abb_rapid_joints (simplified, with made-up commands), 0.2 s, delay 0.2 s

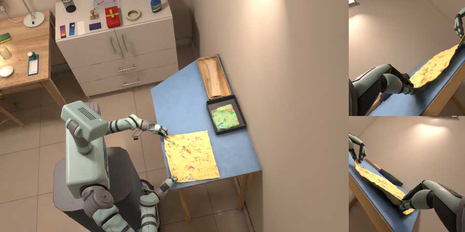R joints 52 68 -88 137 -25 -62 133, 403 -100 32, 47 46 -75, 73 28 63, 0, tips 13 35 106, 17 45 106, 3 40 106. L joints -13 14 -7 137 39 -45 5, 403 164 32, 56 -33 -76, -75 20 -63, 0, tips 11 -34 106, 18 -44 106, 3 -40 106. Torso joints 223. Base. Camera 434 -700 1616, 2 53 -85, 98 -18 -9
T_ROB_R: MoveAbsJ [51.6,67.8,-87.8,136.6,-25.4,-62.2,132.6], v10, fine, tool0;
T_ROB_R: g_MoveTo 0.0;
T_ROB_R: Set_thumb [13.1,34.5,105.9];
T_ROB_R: Set_index [16.9,45.0,106.3];
T_ROB_R: Set_middle [3.3,40.2,106.0];
T_ROB_L: MoveAbsJ [-12.8,13.9,-7.0,137.4,39.5,-44.7,4.9], v10, fine, tool0;
T_ROB_L: g_MoveTo 0.0;
T_ROB_L: Set_thumb [11.0,-34.4,105.8];
T_ROB_L: Set_index [17.8,-44.5,106.2];
T_ROB_L: Set_middle [3.4,-40.0,105.7];
Set_torso [223.1];
Set_base [0.0,0.0,0.0];

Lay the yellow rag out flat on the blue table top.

T_ROB_R: MoveAbsJ [50.5,66.5,-88.6,136.5,-25.7,-64.1,130.5], v30, fine, tool0;
T_ROB_R: Set_thumb [13.8,51.4,100.5];
T_ROB_R: Set_index [16.5,35.8,103.0];
T_ROB_R: Set_middle [3.9,35.5,103.8];
T_ROB_L: MoveAbsJ [-14.7,13.9,-8.0,137.1,37.9,-42.4,3.0], v40, fine, tool0;
T_ROB_L: Set_thumb [13.6,-50.2,101.0];
T_ROB_L: Set_index [16.5,-32.3,102.1];
T_ROB_L: Set_middle [3.9,-35.5,103.3];
